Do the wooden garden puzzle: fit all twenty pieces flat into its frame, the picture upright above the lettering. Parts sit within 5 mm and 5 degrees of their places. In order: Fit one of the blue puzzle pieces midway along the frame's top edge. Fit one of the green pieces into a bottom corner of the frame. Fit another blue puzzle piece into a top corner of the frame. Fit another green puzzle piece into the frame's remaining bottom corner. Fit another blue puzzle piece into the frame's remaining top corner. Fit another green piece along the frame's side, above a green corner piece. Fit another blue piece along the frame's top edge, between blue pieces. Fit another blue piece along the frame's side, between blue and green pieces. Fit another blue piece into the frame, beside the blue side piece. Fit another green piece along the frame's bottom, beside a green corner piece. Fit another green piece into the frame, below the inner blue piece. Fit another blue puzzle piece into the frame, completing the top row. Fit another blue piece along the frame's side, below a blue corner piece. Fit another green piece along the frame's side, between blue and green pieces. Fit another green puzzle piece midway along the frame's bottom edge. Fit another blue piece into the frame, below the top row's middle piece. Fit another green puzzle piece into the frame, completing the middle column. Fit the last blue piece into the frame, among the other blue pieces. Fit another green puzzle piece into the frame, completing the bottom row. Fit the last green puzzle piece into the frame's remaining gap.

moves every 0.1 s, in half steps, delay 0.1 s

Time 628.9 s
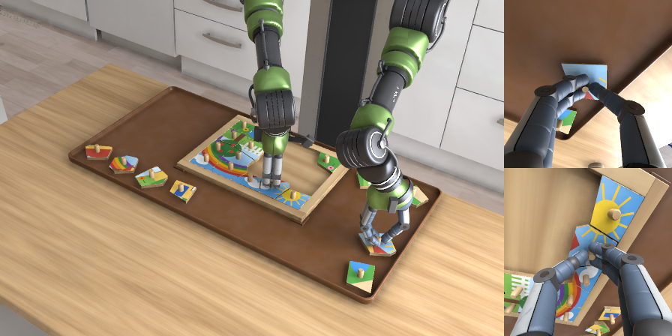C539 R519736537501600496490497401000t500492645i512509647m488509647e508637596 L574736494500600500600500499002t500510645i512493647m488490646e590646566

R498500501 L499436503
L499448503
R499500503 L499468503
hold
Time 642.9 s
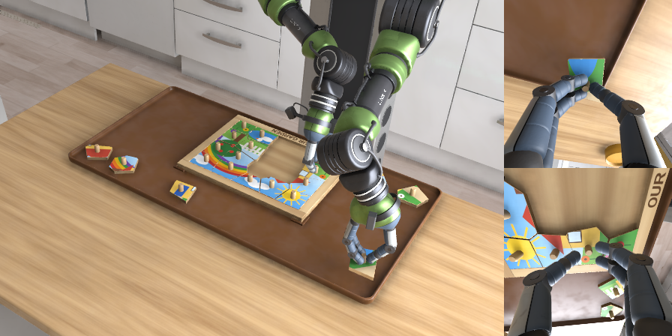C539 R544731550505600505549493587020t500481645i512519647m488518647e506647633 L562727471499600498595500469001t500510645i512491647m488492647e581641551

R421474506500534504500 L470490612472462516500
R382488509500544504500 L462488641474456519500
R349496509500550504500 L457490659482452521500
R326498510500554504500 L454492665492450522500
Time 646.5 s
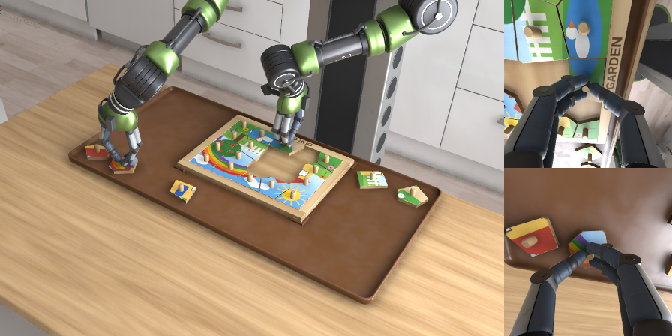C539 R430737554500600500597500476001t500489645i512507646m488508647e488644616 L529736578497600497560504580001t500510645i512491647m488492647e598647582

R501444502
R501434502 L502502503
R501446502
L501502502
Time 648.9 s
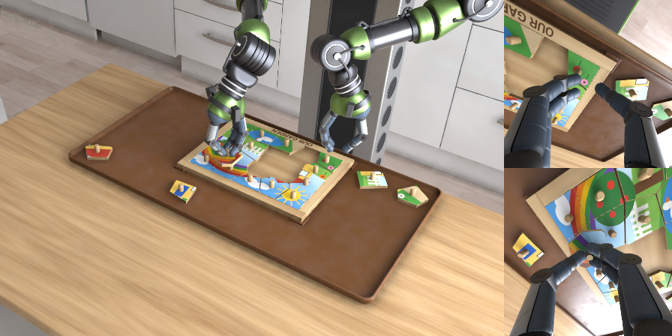C539 R497727552502600501577498564001t500489645i512507646m488508647e502647645 L563728557490599496593507463020t500519645i512482646m488482646e629641592

R602518496500458496500 L606516436498614478500
R577528498500464496500 L581524452501586483500
R553534497501472497500 L555530467501558487500
R528526499499482498500 L529526482503532493500
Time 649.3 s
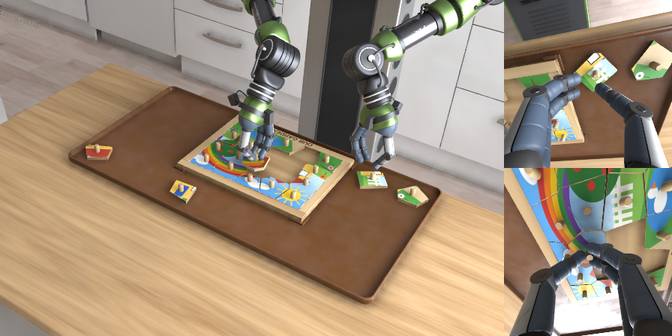C539 R511731552503600501562497579001t500489645i512507646m488508647e501647644 L577731549499600500562501422020t500519645i512482646m488482646e633637603

L512516492501516497500
R504506502
hold
L500500500
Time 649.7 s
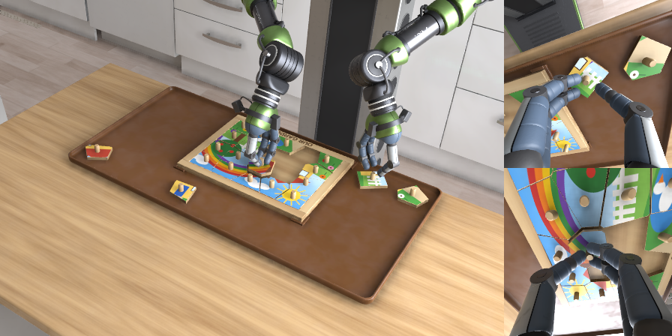C539 R512733552503600501558497581001t500489645i512507646m488508647e501647644 L579733548500600500557500418020t500519645i512482646m488482646e632637605

hold
hold
R498500501 L497512499t500497500i500504500m500504500
R498502501 L497526499t500496500i500505500m500505500
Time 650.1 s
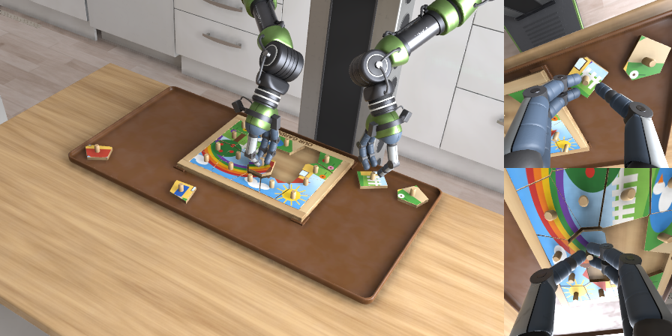C539 R512733552503600501558497581001t500489645i512507646m488508647e501647644 L579733548500600500557500418019t500518645i512483646m488482646e632637605

R498504501 L497530499t500496500
R500506500 L500526500t500496500i500505500m500505500
R500510500 Lt500496500i500505500m500505500
R501512502 Lt500496500i500505500m500505500
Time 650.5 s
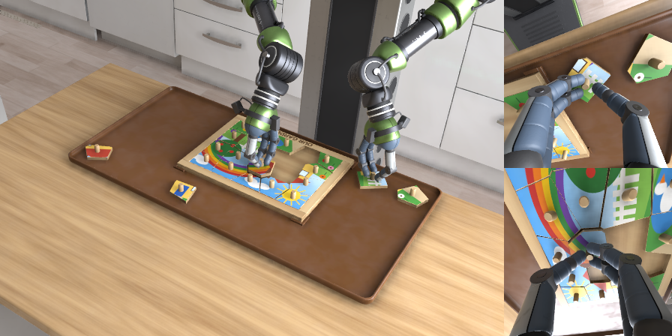C539 R512734552503600501558497581001t500489645i512507646m488508647e501647644 L579737548500600500557500418008t500513645i512488647m488488647e630638604

R499512503 Lt500496500i500505500m500505500
R498510501 Lt500496500i500505500m500505500
R497506499 Lt500501500i500505500m500505500
L501498502t500498499i500502499m500502499
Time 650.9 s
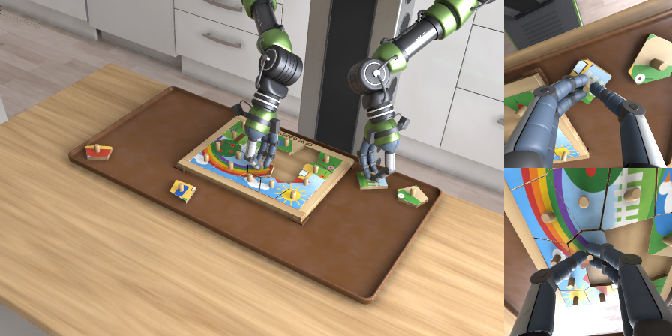C539 R512736552503600501558497581001t500489645i512507646m488508647e501647643 L579738548500600500557500418002t500511646i512492647m488492647e630638604

R497502499 L501484502
R497500499 L501466502t500495499i500503499m500502499
R497502499 L498446501i500503499
L499436503
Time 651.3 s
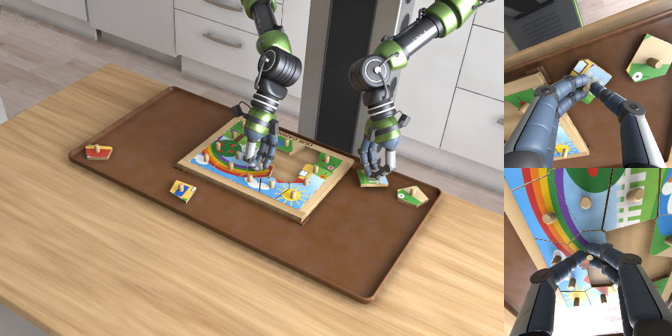C539 R511736551503600501558497581001t500489645i512507646m488508647e502647643 L579734548500600500557500418001t500510646i512492647m488492647e632637605

R498502501 L501450502
L501470502
hold
hold
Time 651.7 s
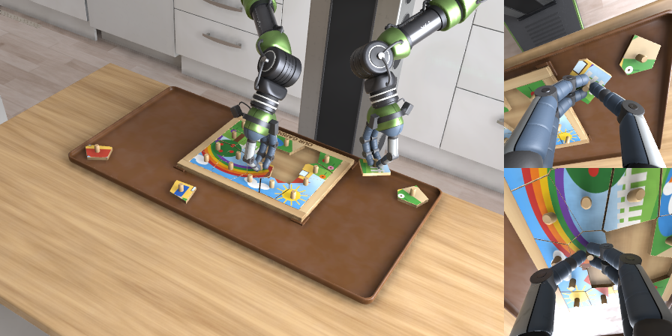C539 R511736551503600501558497581001t500489645i512507646m488509647e502647643 L579727548500600500557500418001t500510646i512492647m488492647e634636606

Ri500499500m500497499
hold
Rm500498499 L497498502498496501500
Rt500501500i500499500m500499500 L485496507493480504500
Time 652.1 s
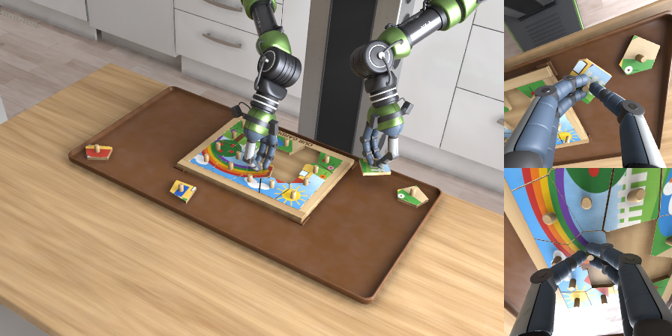C539 R511736551503600501558497581001t500489645i512507647m488509647e502647643 L579727548500600500557500418001t500510646i512492647m488492647e634636606

Rt500499500i500501500m500501500 L472494511488458510500
Rt500497500i500502500m500502500 L456492517484428520500
R500496500t500496500i500504500m500504500 L445490519485402529500
R498480501t500495500i500505500m500505500 L439490520493378530500
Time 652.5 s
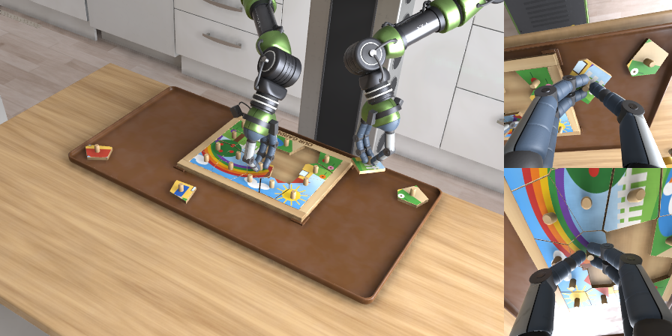C539 R511736551503600501558497581006t500487645i512509647m488511647e502647643 L573726549492599491579501439001t500510646i512492647m488492647e635637599

R498462501t500494500i500511500m500509500 L435492521507364529500
R488454503500504500500i500509500m500506500 L431494523516356525500
R471456507500508500500i500506500 L429496522524354523500
R437470512501514502500i500502500 L429498522527352520500
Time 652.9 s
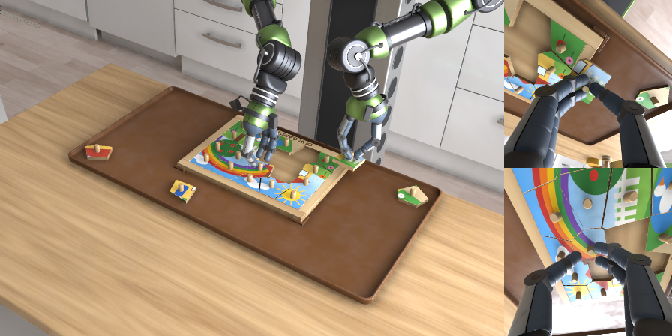C539 R510730551503600501560497580019t500481645i512518647m488518647e501647645 L562726553485598486598516510001t500510646i512492647m488492647e626641596

R404482517501518502500 L429498522532352520500
R367492522499522503500 L430498521534352519500
R338498526499524503500 L428498521532352517500
R321500529499526503500 L428498521531352515500
